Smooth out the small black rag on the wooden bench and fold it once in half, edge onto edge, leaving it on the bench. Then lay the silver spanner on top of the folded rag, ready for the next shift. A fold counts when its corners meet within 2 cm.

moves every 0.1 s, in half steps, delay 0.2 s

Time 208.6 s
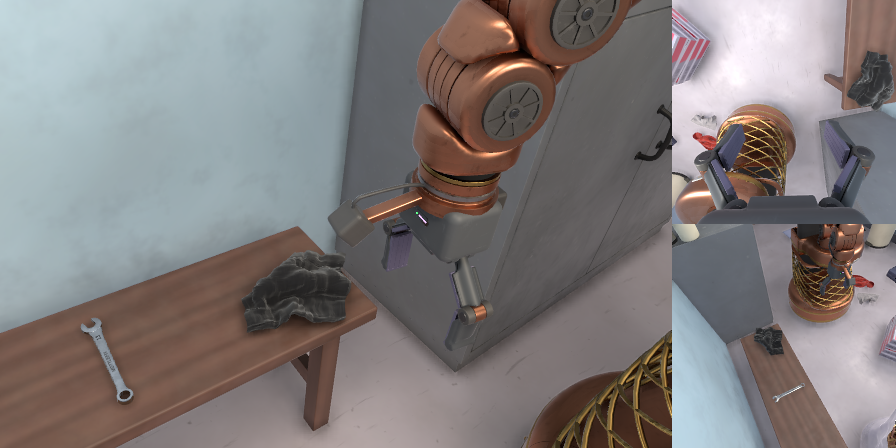C538 R527596344500600500456500590096e576501357

hold
R499502502500504500500
R498504506500510500500
R494510513500522500500
R489516520500534500491
R484520528500546500500
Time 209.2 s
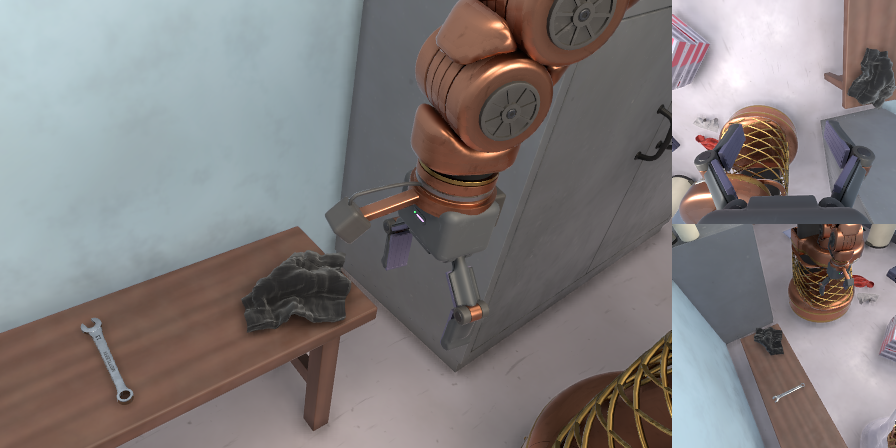C538 R527597345500600500463500593096e575501358

R482522534500556500500
R480522535500560500500
R478524535500560500494
R479526537500562500500
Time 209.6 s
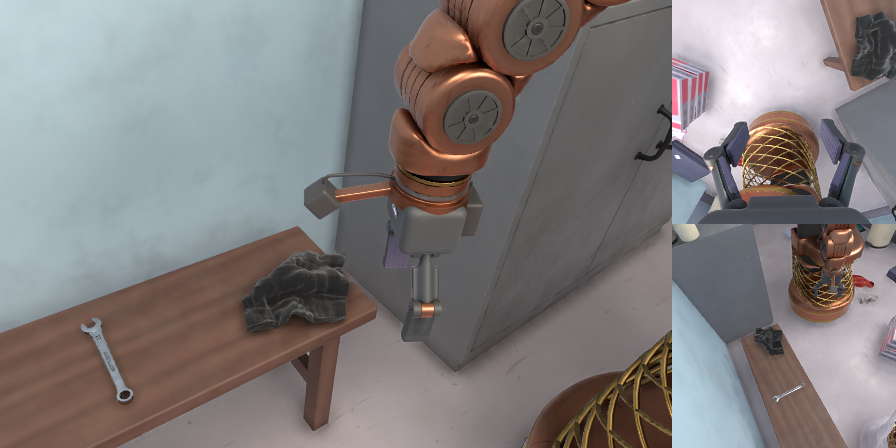C538 R523602351501600500501500600087e571505360

R479526537501562503500
R481524538501562503500
R483524537500562500493
R483526537500560500500
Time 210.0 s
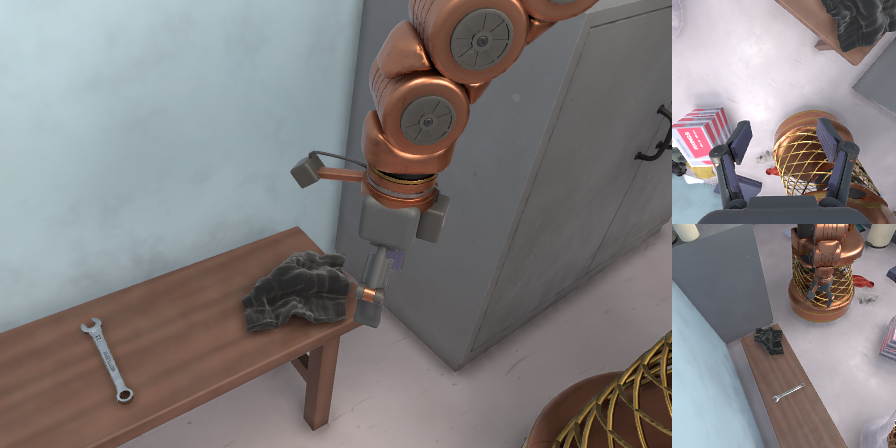C538 R518607359500600500546500589081e567509363

R483528537502560501500
R483526538502562501500
R482524540500562500494
R480524540499562502500
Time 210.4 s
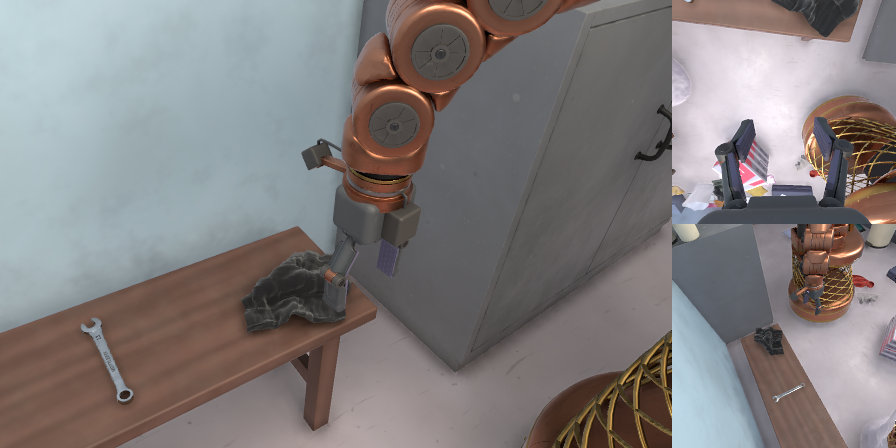C538 R515613367500600500581500559074e562513366

R483526538502562501500
R485526539500560500500
R483524538500560500494
R484524541502562501500
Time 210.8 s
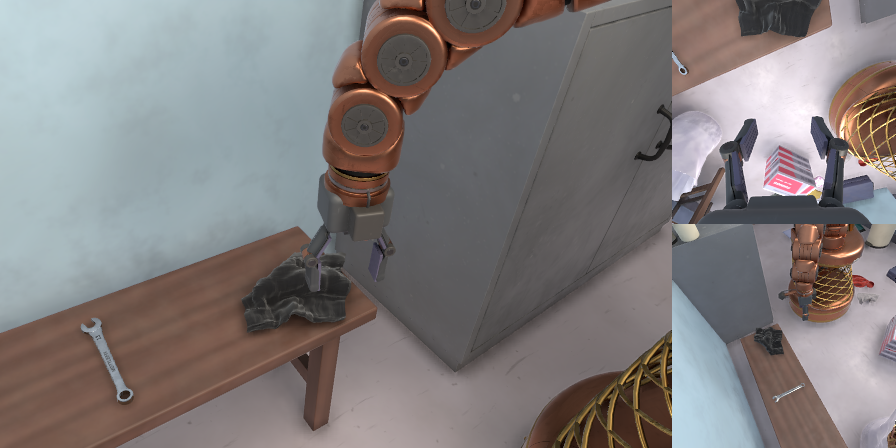C538 R511619376501600500598500517068e557519370

R485526539502562501500
R484526541501562503500
R485524539499562502494
R485526539500560500500
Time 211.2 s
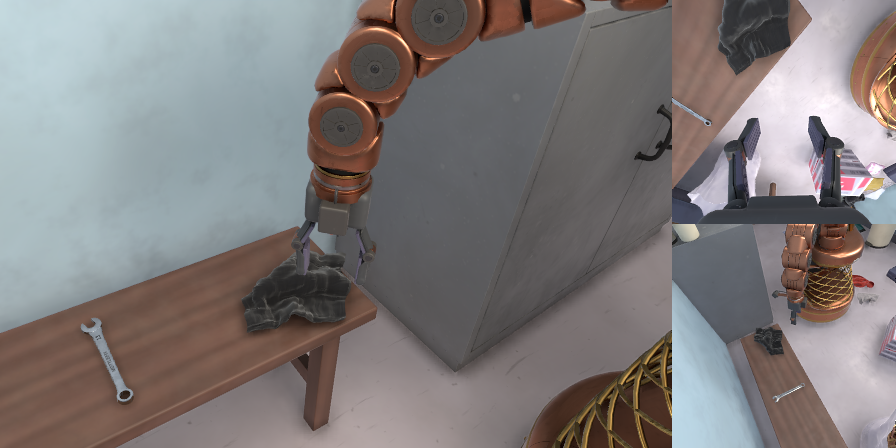C538 R507624385500600500596500471062e553524375

R486526542502560501500
R486526542502562501500
R486524542502562501494
R486526542500562500500
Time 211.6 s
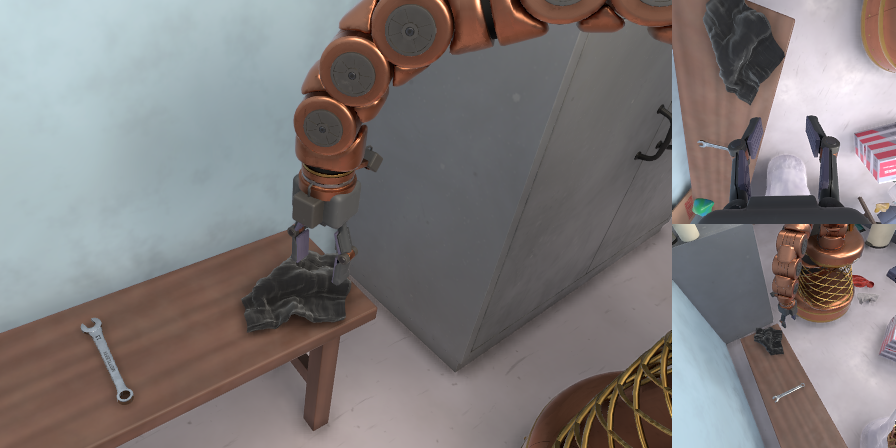C538 R504629393500600500573500432056e550531380

R486526542499562502500
R486522540501556503500
R488520534502548501500
R492516525502536501500
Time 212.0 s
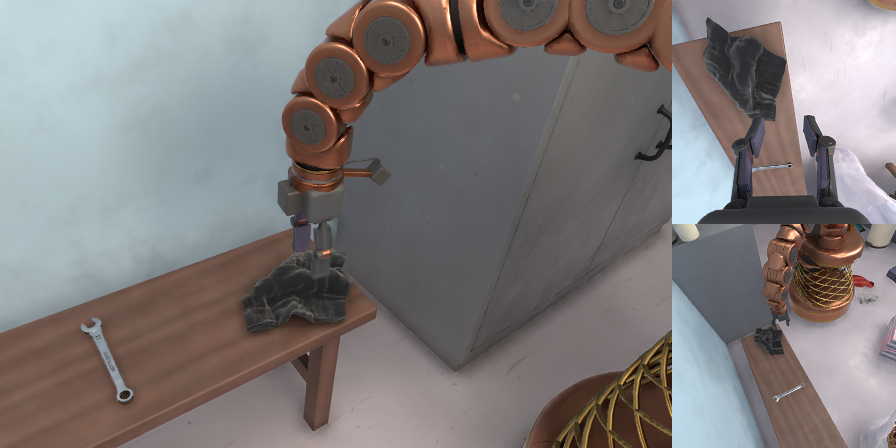C538 R501635402500600499536499407050e547538385

R494510517502524501500
R497504508500514500500
hold
hold
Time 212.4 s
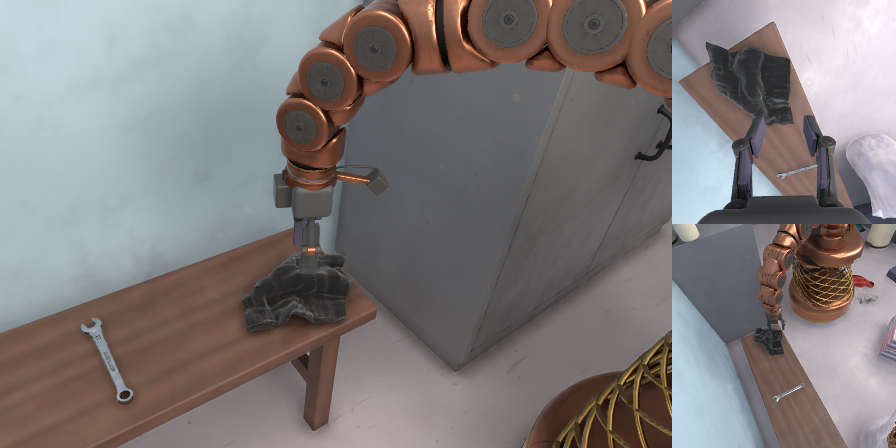C538 R499637406500600500517500401050e546542387

hold
hold
R500502500e501506496
R500510500e502514494
R502524501e501526496
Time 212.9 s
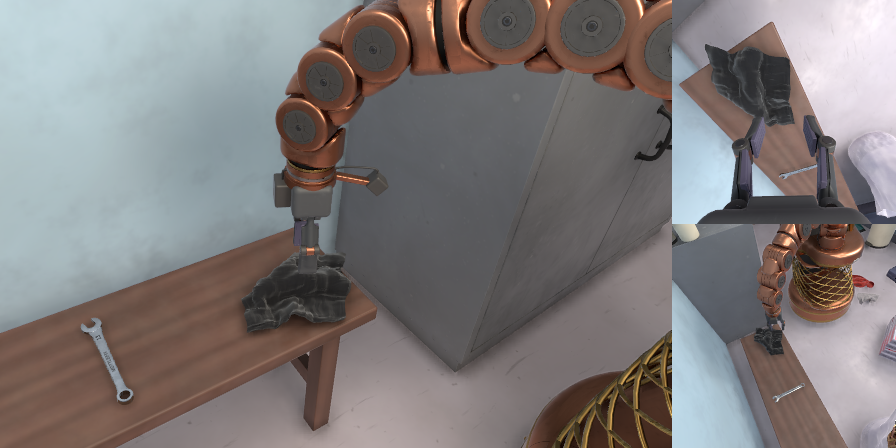C538 R499637406500600499516500401050e546542386

R500536500e499536497
R500544500e499540502
R498546499e499542502
R500542500e500542500
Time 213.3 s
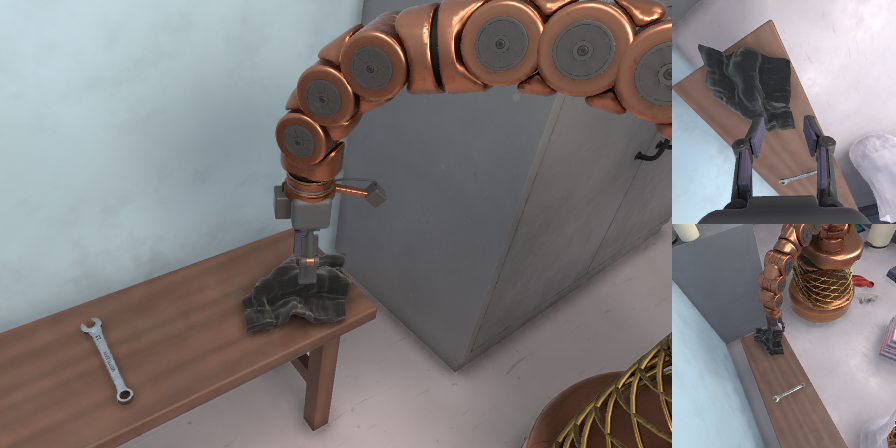C538 R500645406500600500516500401050e545549386

R500538500e501540498
R500536500e502536501
R502538501e502538501
R502540501e502540501
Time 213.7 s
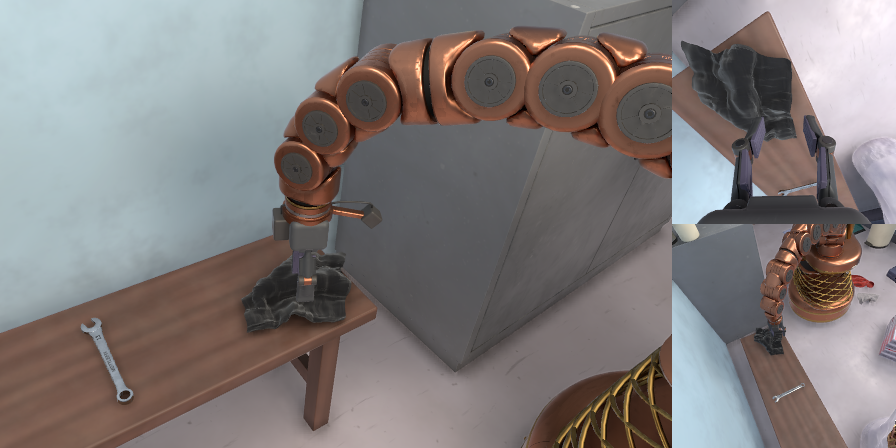C538 R499654406500600500516500401050e545558386

R500542500e500542500
R500540500e500540500
R500534500e503536499
R500522500e503528499
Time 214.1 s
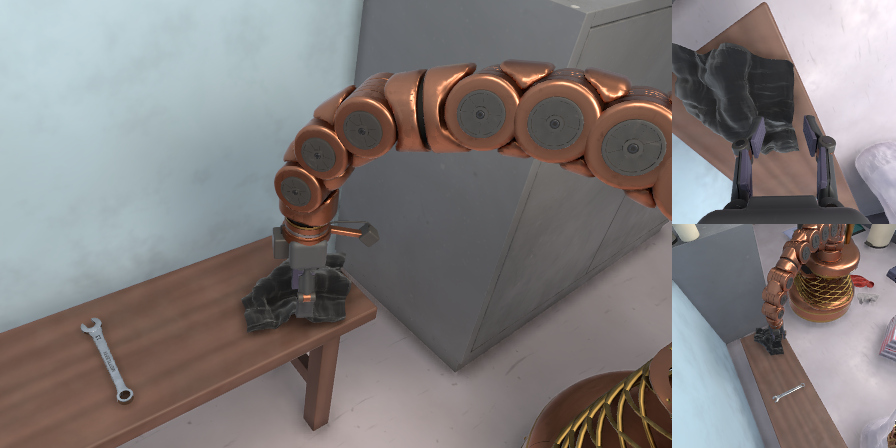C538 R500662406500600500516500401050e545567386

hold
hold
hold
hold
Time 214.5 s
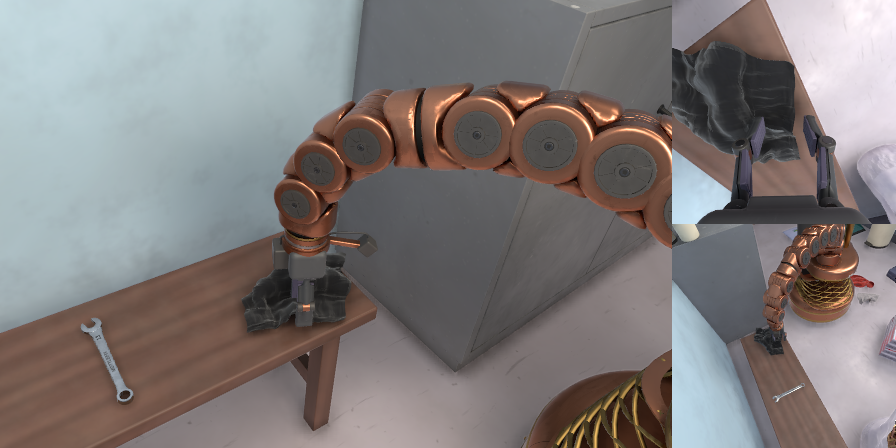C538 R500665406500600500516500401050e546570386

hold
R497502501502498501500
R497502501502496501488
R497502503500496500500
R496502505500494500479
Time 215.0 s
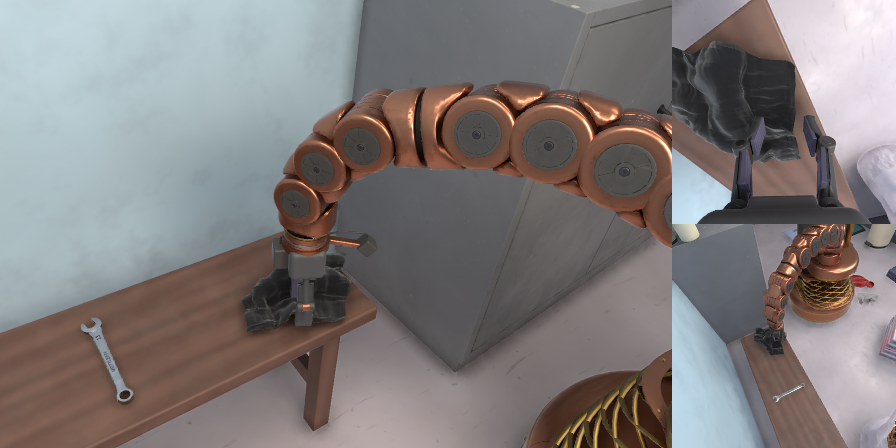C538 R499665406500600500517500402050e546571385

R494506504500492500500
R492510504500492500486
R494512504500494500500
R496514505500496500500
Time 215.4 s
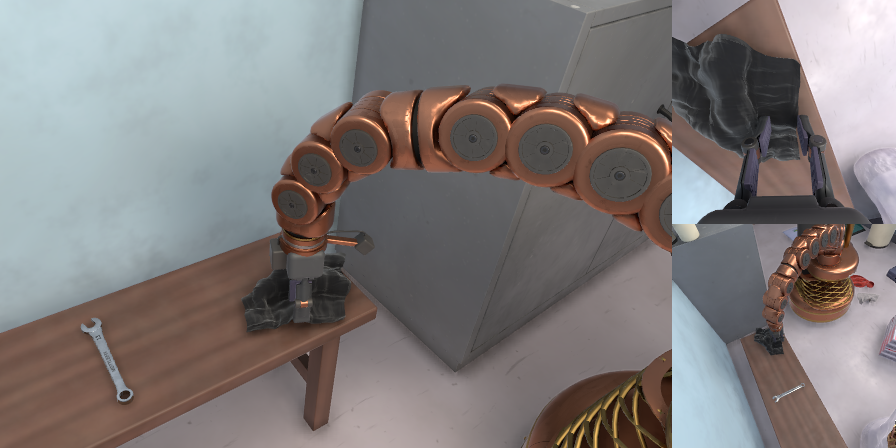C538 R498666407500600500522500402026e544573386

R499514502
R500510500500498500500
R500506500
hold
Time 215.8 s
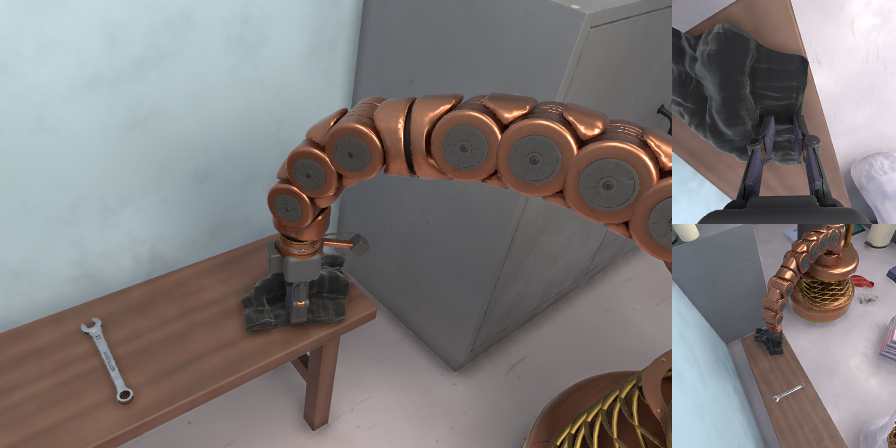C538 R498669408500600500525500403025e544575386

hold
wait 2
R500502500
R500506500
R500510500
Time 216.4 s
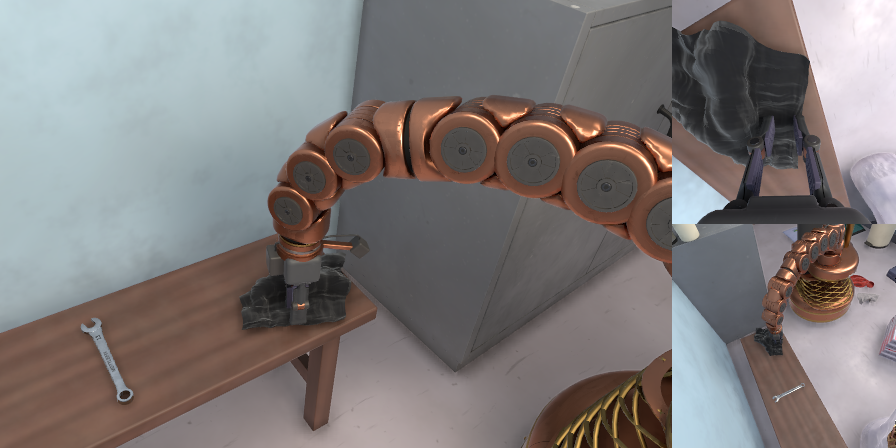C538 R498669408500600500525500403025e544575386

R501510498
R501510498
R500500500
hold
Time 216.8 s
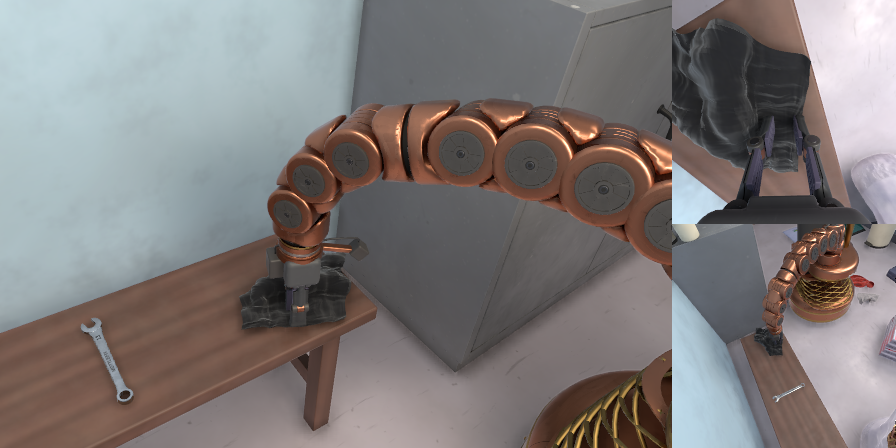C538 R498671408500600500525500403025e543576386

hold
hold
hold
hold
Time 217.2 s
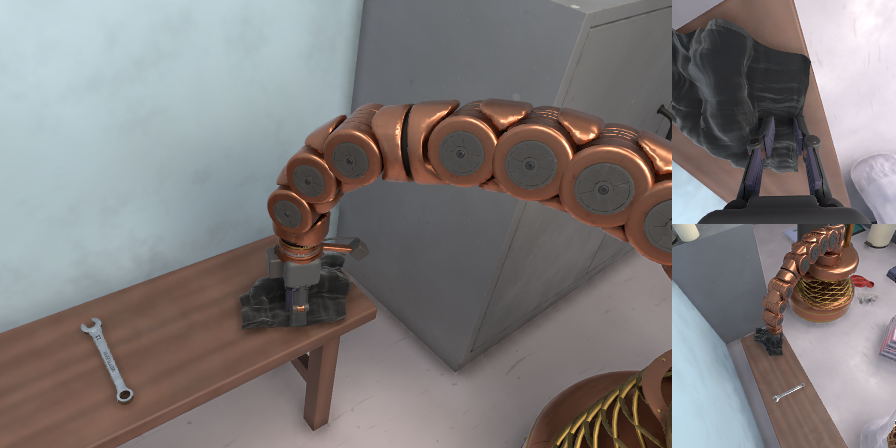C538 R498671408500600500525500403025e543576386

R500502500
R500504500
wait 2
R499504502500500500494
R501504504500500500490
R500504506
R499504508500500500490
R497504508500500500494
R497504508502500501494
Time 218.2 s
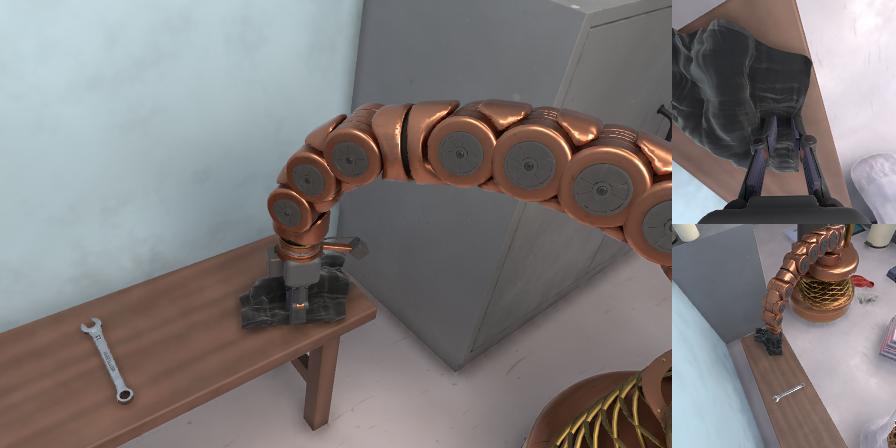C538 R497671409500600500525500403013e543577387

R499502510502500501495
R499502510
hold
hold
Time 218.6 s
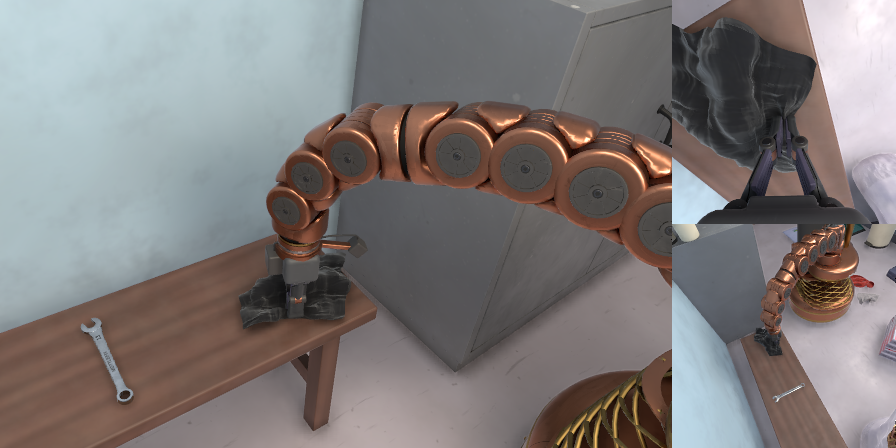C538 R497671410500600500525500403003e543578387

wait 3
R500496506500498500500
R501488511500496500500
R501472515500490500500
R500458519500486500500
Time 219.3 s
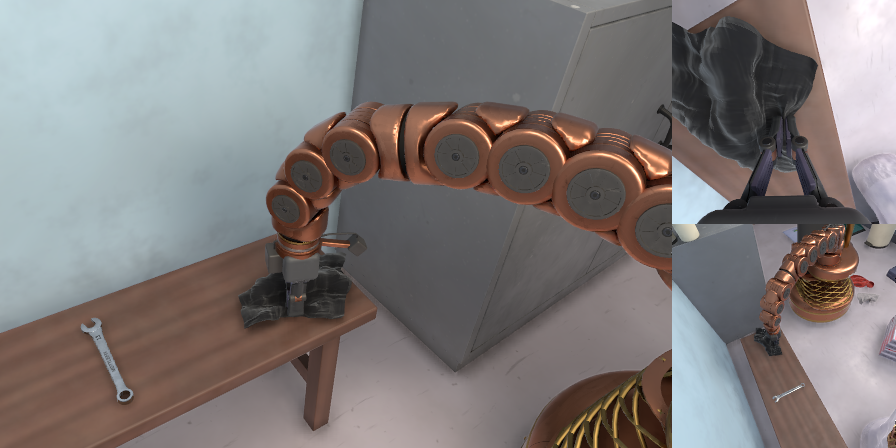C538 R497670411500600500526500403003e543577388

R502448526500482500500
R503442528500478500500
R505444529500474500500
R506450525500470500500
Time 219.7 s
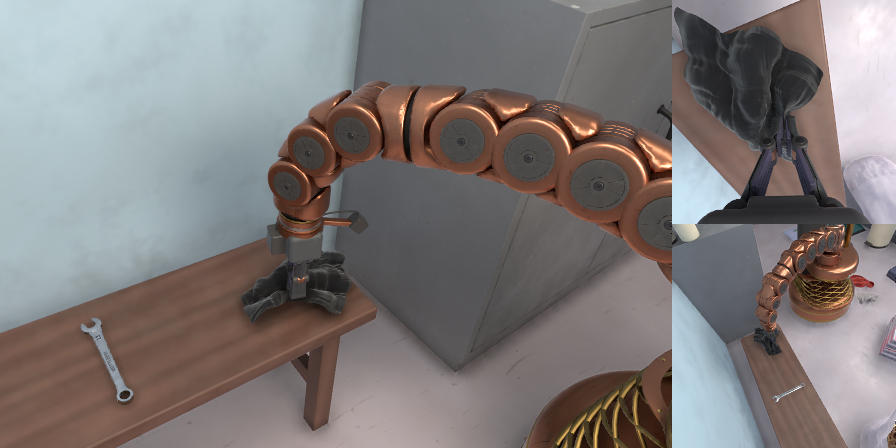C538 R497661416500600500537500407003e545572391

R509458524500464500500
R509464522500460500500
R513470519500454500500
R513472517500452500500
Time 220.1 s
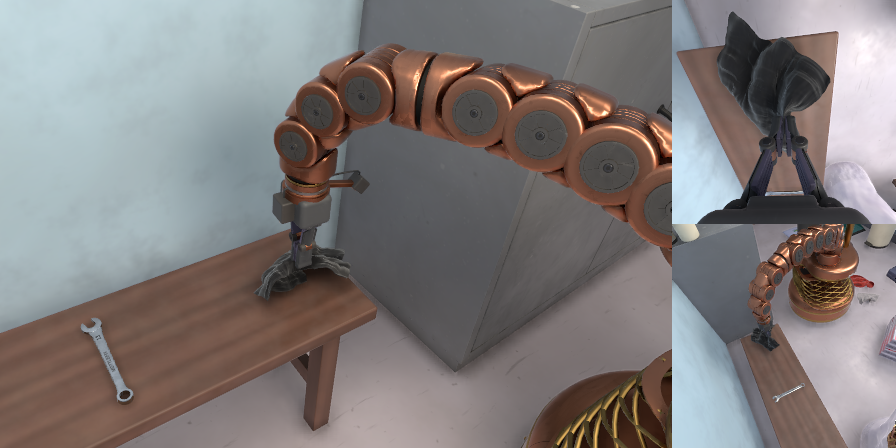C538 R499650421500600500558500419003e547566394

R516472516501450498500
R516472516501450498500
R516472516500450500500
R514474515498450499500
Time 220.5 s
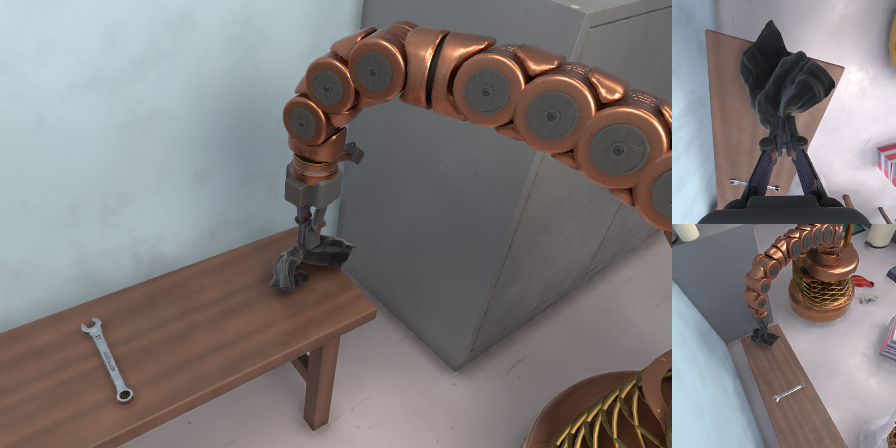C538 R502644425500600500583500444003e550561397

R514474515498450499500
R514474515500450500500
R515474518500450500500
R515474518500450500500
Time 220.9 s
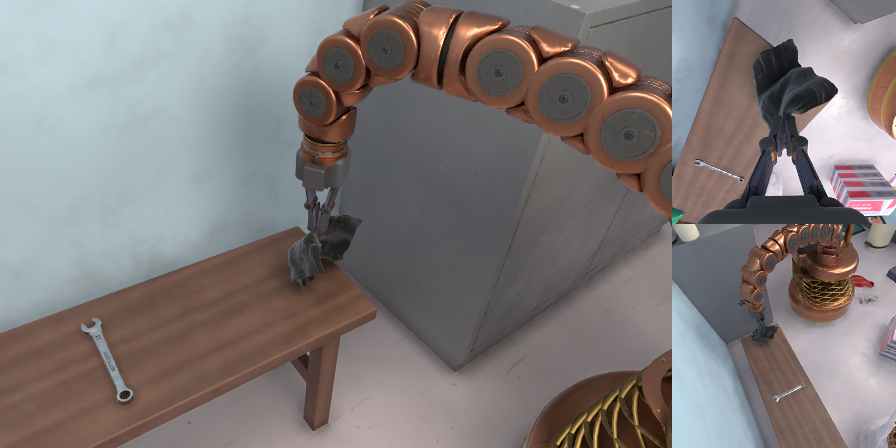C538 R505639428500600500598500478003e553557399

R515474518500450500500
R514472515500450500500
R514474515500450500500
R514472515500450500500
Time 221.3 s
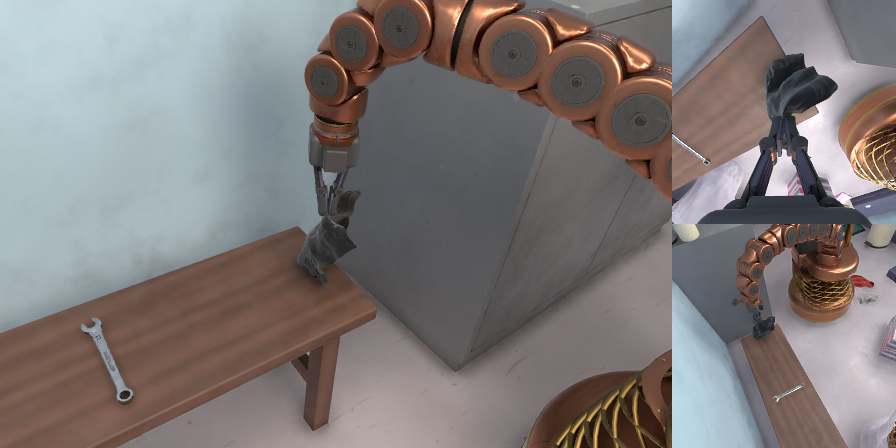C538 R508633432500600500599500516003e556553402

R514476515501454498500
R513480513501462498500
R508486509500474500500
R504488506500484500500
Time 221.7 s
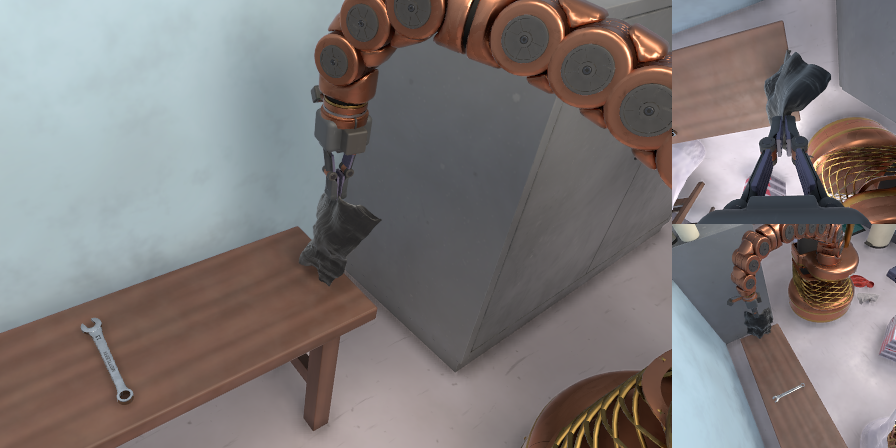C538 R511628435500600500587500549003e559550403

R501494503500492500500
hold
hold
hold
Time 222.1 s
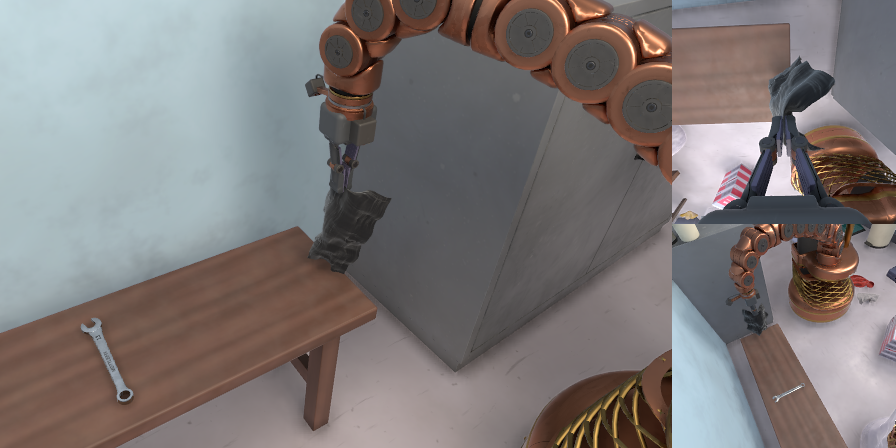C538 R512626436500600500582500558003e559549404

hold
hold
hold
hold
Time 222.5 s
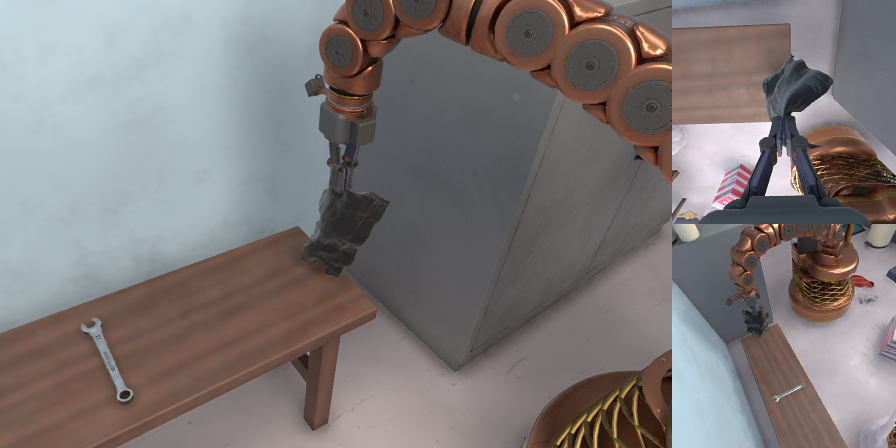C538 R512626436500600500582500558003e559549404

hold
hold
hold
hold
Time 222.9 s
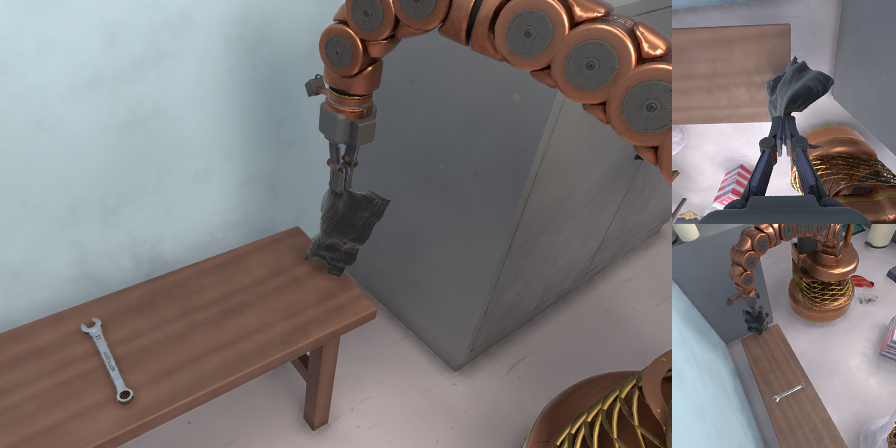C538 R512626436500600500582500558003e559549404

hold
hold
hold
hold
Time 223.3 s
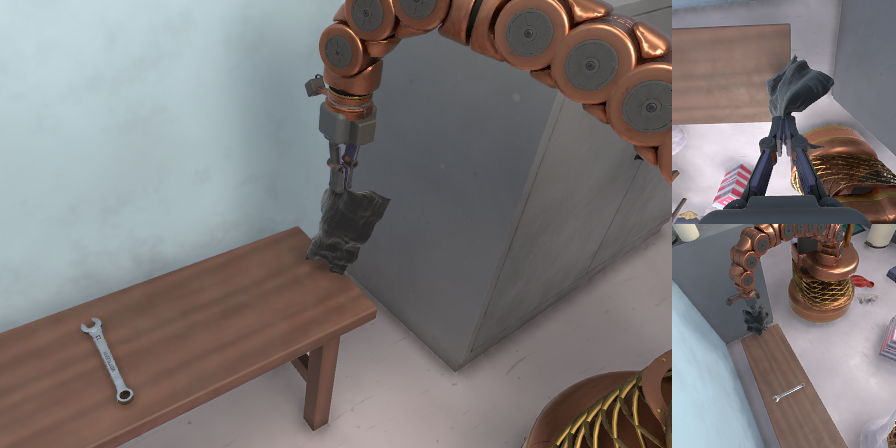C538 R512626436500600500582500558003e559549404

hold
hold
hold
hold
